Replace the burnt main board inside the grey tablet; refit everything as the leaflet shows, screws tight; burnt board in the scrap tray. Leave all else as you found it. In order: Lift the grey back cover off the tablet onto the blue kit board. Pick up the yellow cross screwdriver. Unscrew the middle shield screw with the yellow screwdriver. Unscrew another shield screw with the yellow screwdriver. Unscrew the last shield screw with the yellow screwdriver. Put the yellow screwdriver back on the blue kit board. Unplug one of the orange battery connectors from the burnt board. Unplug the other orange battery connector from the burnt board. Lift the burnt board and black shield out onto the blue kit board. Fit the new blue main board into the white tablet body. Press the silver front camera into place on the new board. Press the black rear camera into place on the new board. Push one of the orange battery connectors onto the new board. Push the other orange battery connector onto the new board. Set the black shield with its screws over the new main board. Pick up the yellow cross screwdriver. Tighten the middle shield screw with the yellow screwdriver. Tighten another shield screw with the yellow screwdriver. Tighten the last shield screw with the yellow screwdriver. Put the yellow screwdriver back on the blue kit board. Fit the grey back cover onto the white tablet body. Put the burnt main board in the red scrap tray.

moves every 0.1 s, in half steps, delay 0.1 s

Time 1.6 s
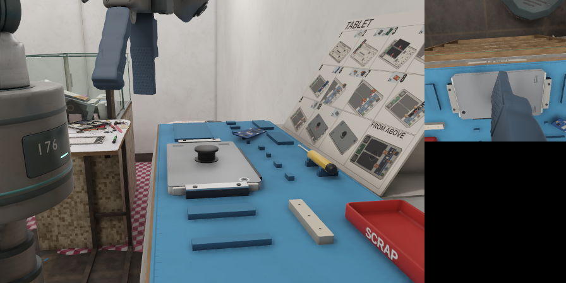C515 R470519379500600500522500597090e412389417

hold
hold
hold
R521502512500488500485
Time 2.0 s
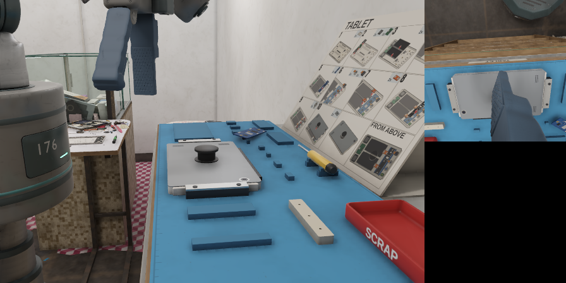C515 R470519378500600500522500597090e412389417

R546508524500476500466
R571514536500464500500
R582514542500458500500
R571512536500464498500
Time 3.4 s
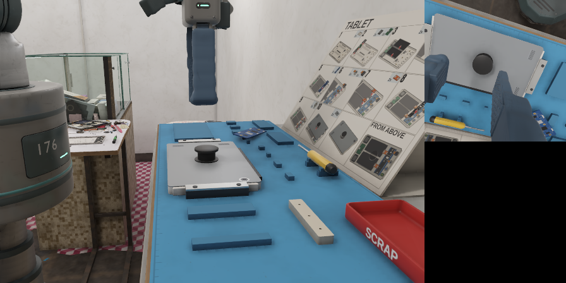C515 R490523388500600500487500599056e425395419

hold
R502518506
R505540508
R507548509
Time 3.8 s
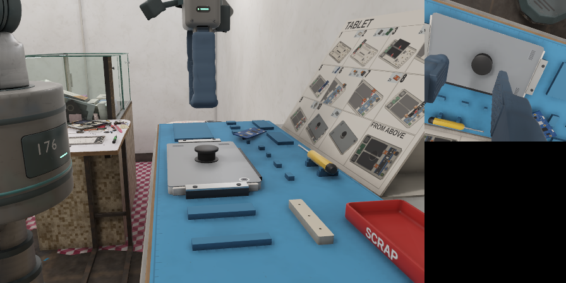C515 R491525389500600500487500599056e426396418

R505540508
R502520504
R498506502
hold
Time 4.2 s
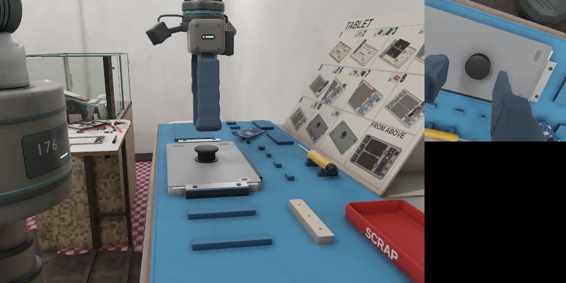C515 R492533389500600500487500599056e431400417

hold
R500512500
R500528498500500500494
R500538498
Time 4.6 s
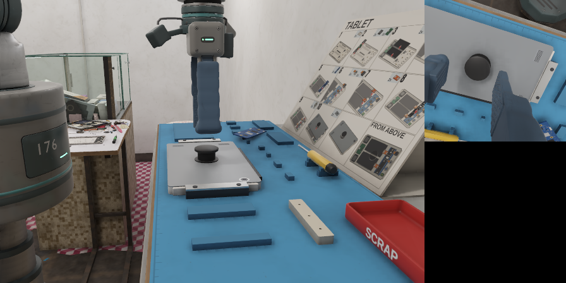C515 R492535389500600500487500599056e431400417

R500538498500500500492
R498532498
R498526498
R498518498
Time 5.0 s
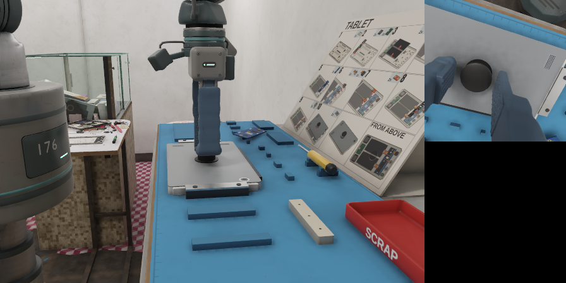C515 R492542389500600500487500599048e436404414

R498512500
hold
hold
R498496500
R500494498500502500460
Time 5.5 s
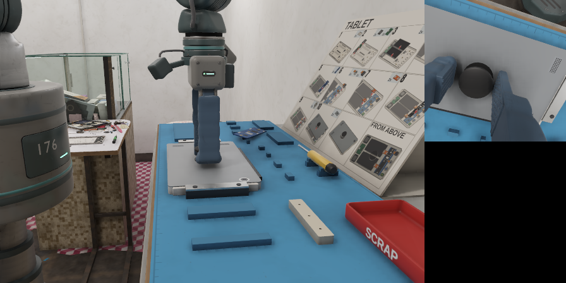C515 R492545388500600500487500599048e437406413

R500494498500502498460
R498496500500500498460
R496496502500498500464
hold
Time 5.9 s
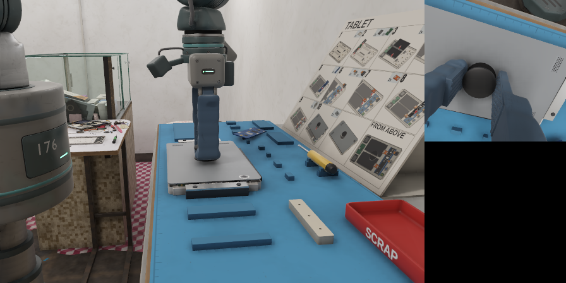C515 R492544388501600500487500599035e437406413

hold
R498488502498500500500
R496476504
R495468514
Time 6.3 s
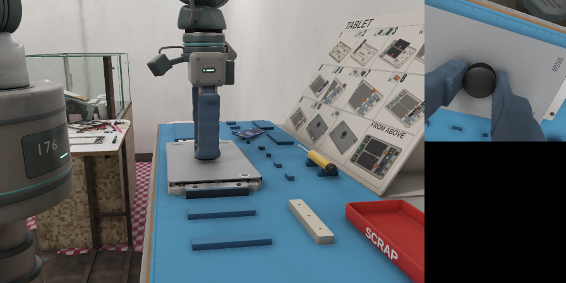C515 R492543388500600500487500599035e437405413

R494470531
R492476555
R488484579
R486492597
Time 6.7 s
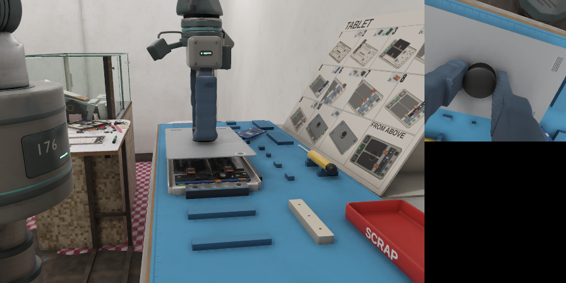C515 R491538396500600500487500599035e433401418

R482498604
R482500606
R482500606
R482498606
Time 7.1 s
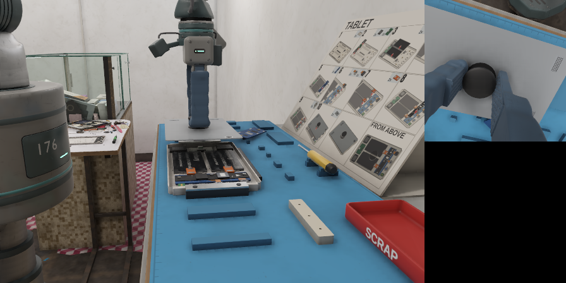C515 R488538417500600499487501599035e432397429

R482500604
R482500600
R485504591
R489518565
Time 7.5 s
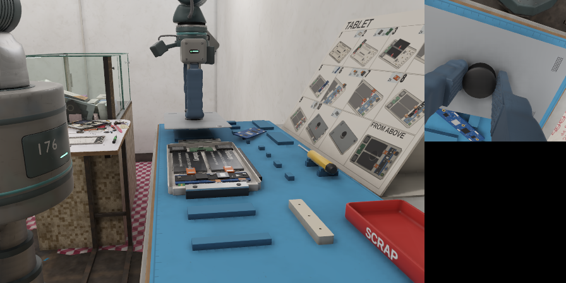C515 R485538438500600499487501599035e431395440

R493530537
R497532512
R498522502502500500513
R498510500
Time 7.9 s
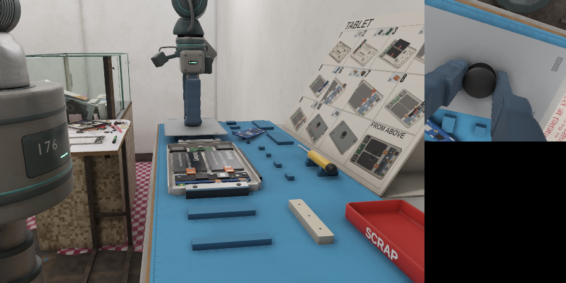C515 R484544446500600500487500599035e434397444

hold
hold
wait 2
R498498498
hold
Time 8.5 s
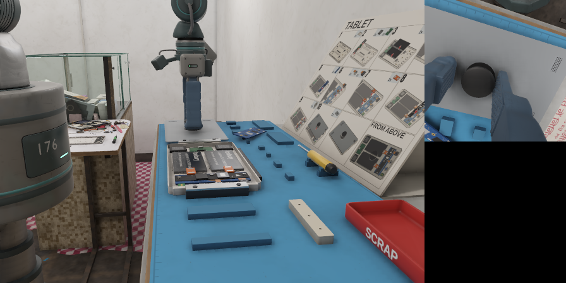C515 R484545446500600500487500599048e435398444

R498498496
hold
hold
hold
R498474500
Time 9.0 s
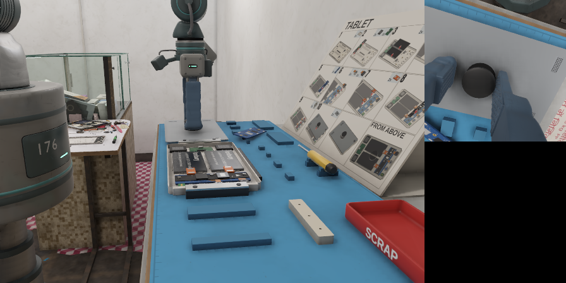C515 R484545445500600500487500599048e435398444

R502454496500496500496
R522456468500478500500
R545474436502458500491
R564490417502446502500
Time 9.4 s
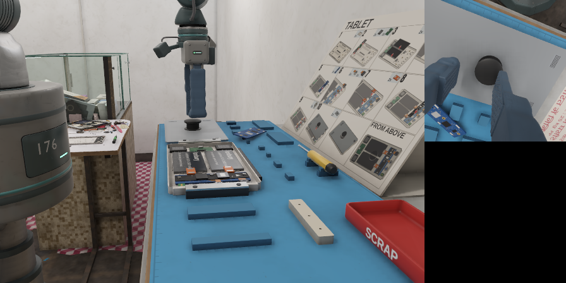C515 R487538441500600500476500597040e431396443

R565496411502442502496
R565496411502440500500
R563496409500440500495
R563496411500440500500
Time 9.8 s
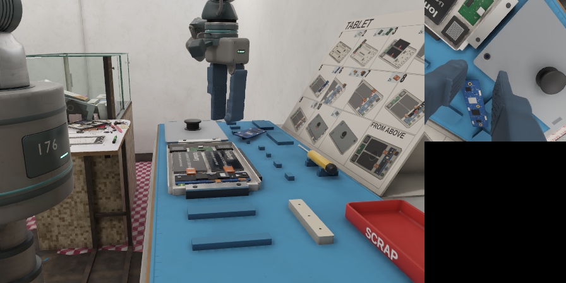C515 R501537423499600503438497579031e438401433

R563498411500440502496
R565498411500442502500
R565498411498442500500
R565496411498442500500
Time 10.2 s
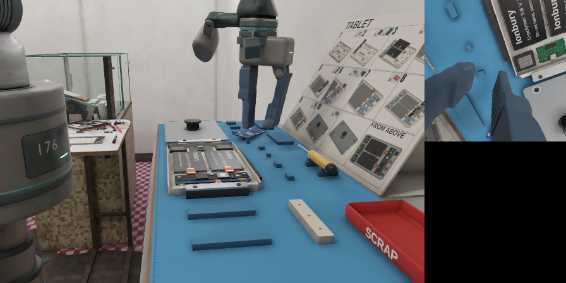C515 R515537404496600503411495545026e445410423

R563496411498442500500
R561498413498444500500
R558498421498446500500
R545496438498458500500
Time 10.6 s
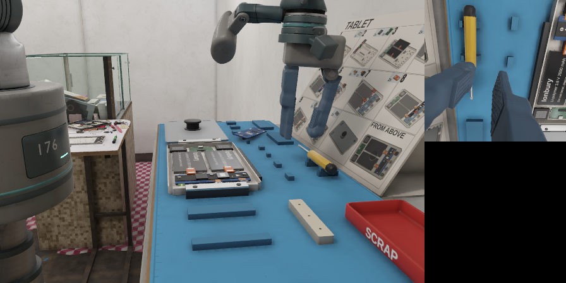C515 R528537385494600501400494505026e453423414

R531496459498472500500
R513498481498486498500
R504498496
hold
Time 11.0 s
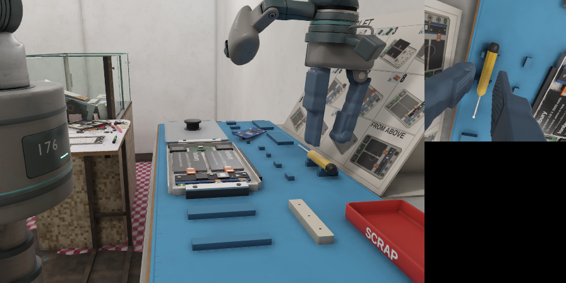C515 R534537377494600500401494487026e457432409

hold
R498498502
hold
R498496504
hold
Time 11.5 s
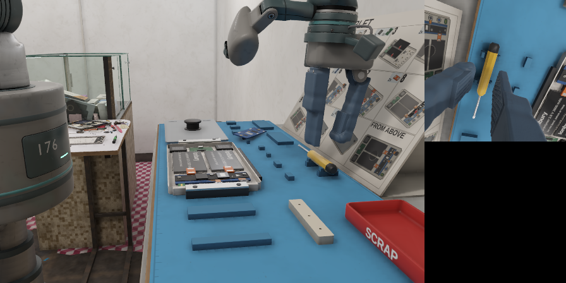C515 R534537377494600499401494487026e457432409

hold
R498498502
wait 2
R498514502500500502496
R498530502500500504500
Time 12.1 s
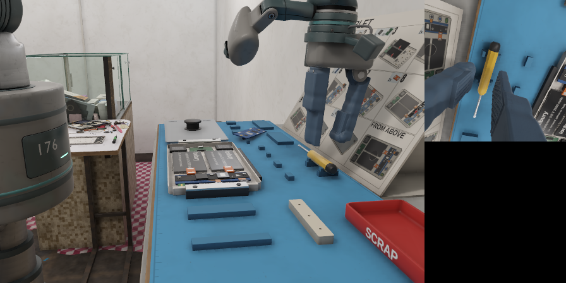C515 R534537377494600499401494487026e457432410

R498538502498500504500
R498532502498500502500
R496526502
R498522500500500500495
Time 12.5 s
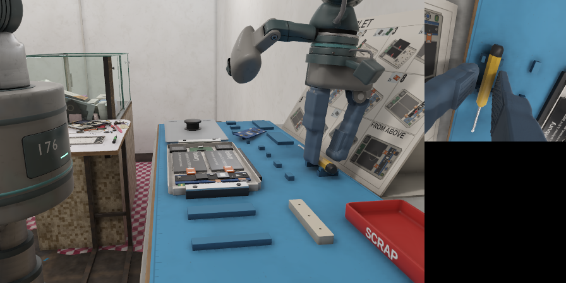C515 R534545378492600499401491487022e460437409

R500514500
hold
R500496502
R498496502500500500494
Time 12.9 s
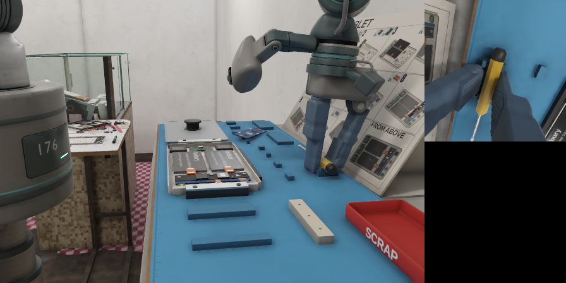C515 R534548377491600499401491487017e461439409

hold
R498498502500500500496
hold
hold
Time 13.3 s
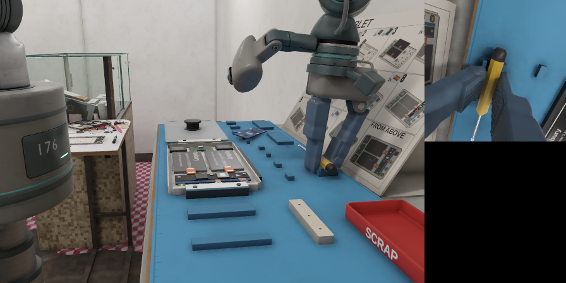C515 R535548378491600499401491487013e461439409

R498474500
R500452494494500498500
R502444470469498490500
R506454445443498484500
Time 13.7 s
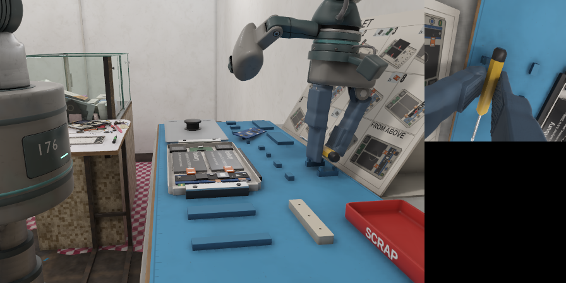C515 R535542376492600495401492488013e460437409

R509456433426496482500
R511460435424496480500
R511480457436496483500
R507502481455498490500
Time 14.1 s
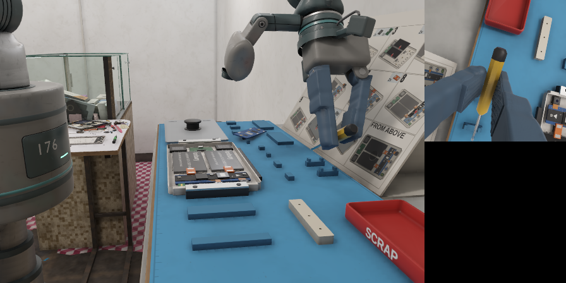C515 R537534363505586449401499488013e456426417

R504510498474500496500
R500504500
hold
hold
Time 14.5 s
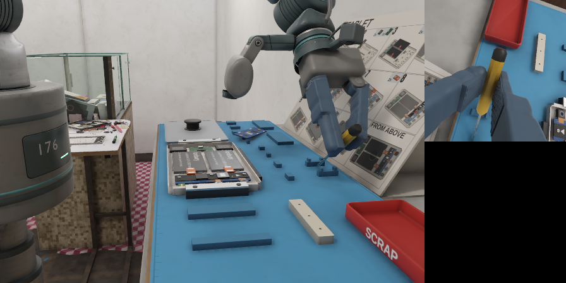C515 R538536362508577436401500487013e459428421

hold
hold
R495492514510500501500
R492484527522500502500
R491476537534500503500
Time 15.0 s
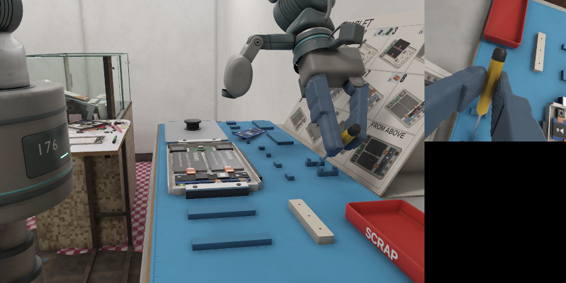C515 R537536362507578438401499487013e458427421

R492474545545500506500
R492474553553500508500
R492478555555500508500
R492484555553500506500
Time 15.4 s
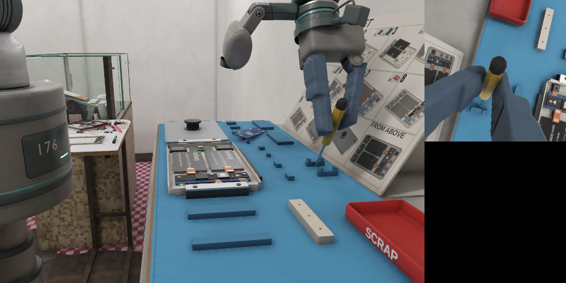C515 R536531371504593462401499488014e454422419

R492490551546500504500
R493494541538500503500
R494498529526500504500
R495500516516500503500
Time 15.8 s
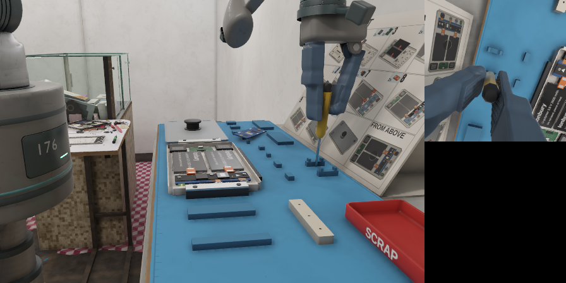C515 R535528380501600493401500487014e453423414

R496504506506500502490
R496504500502500500500
hold
hold
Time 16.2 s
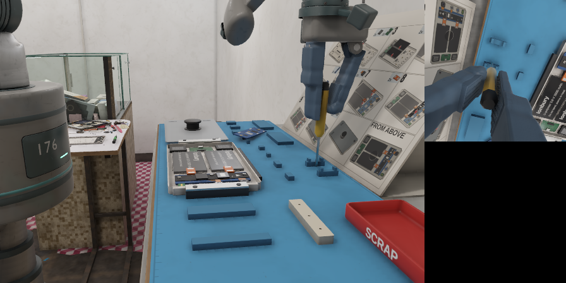C515 R535528382500600500401500487013e453424413

hold
hold
R496484500
R492466497
R465460489
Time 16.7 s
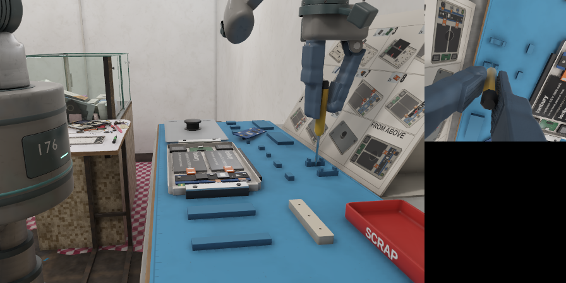C515 R535527382500600500401500487013e453424413

R432472479
R412482475
R406490473
R404494474
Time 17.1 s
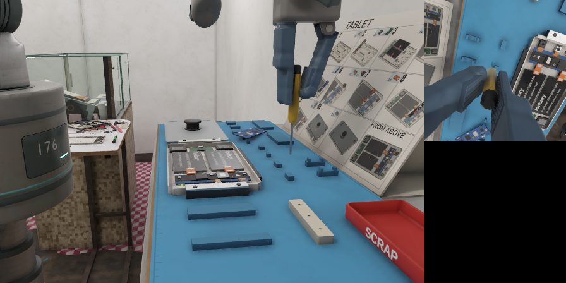C515 R521522377501600500401501487013e445414412

R404496476
R410498479
R420502482
R439504487
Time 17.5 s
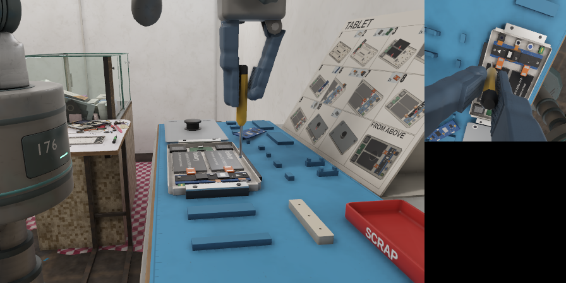C515 R502522372501600500401501487013e433404410

R457502493
R478500498
R492498501
hold
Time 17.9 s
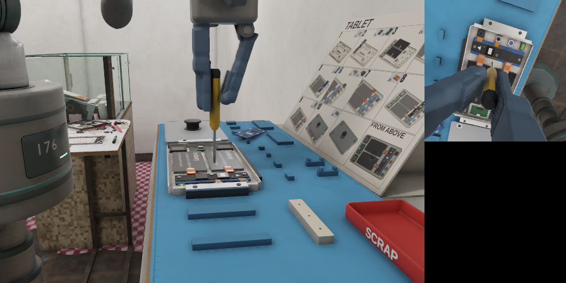C515 R494523370500600500401500487013e429401410

hold
R498496504500518500500
R498496506500540500500
R498496506500574500500
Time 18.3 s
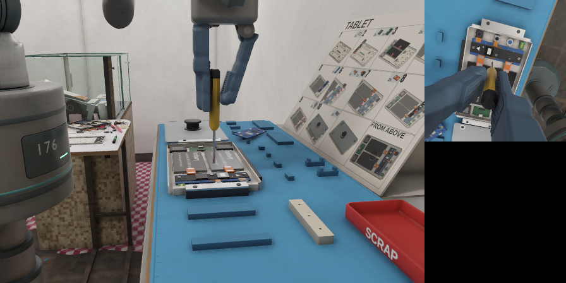C515 R494523371500600500400500496013e429401410

R500498506500604498500
R500498506500618498500
R500498506500622500500
R502498504500622500500
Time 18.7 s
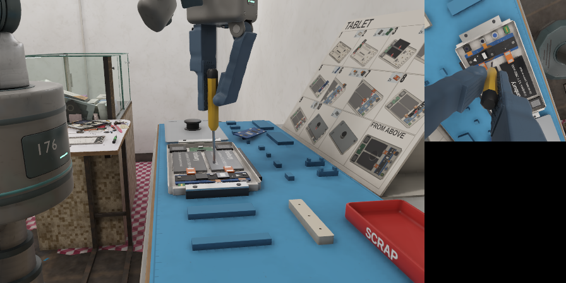C515 R495523371500600500424500565013e429401410

R504500502500622500500
R504498498500622498500
R504498496500622498500
R502498496500622498500
